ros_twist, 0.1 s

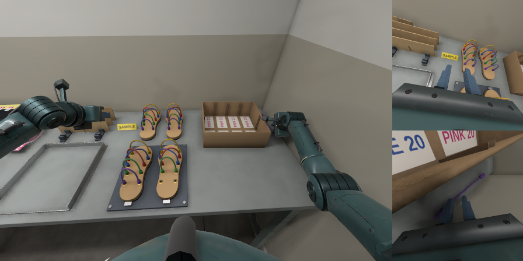R 693 -451 27, 64 -17 -75, 74 -12 66, 20. L 590 306 217, 80 -7 -60, -5 -100 5, 31. Base. Camera 113 -5 541, 75 -5 -66, -7 -100 0

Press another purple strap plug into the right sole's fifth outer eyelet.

right_twist: {linear: {x: 0.000, y: 0.000, z: 0.000}, angular: {x: 0.00, y: 0.00, z: 0.00}}
right_gripper: {position: 0.021}
left_twist: {linear: {x: 0.000, y: 0.000, z: 0.000}, angular: {x: 0.00, y: 0.00, z: 0.00}}
left_gripper: {position: 0.031}
cmd_vel: {linear: {x: 0.000, y: 0.000}, angular: {z: 0.00}}
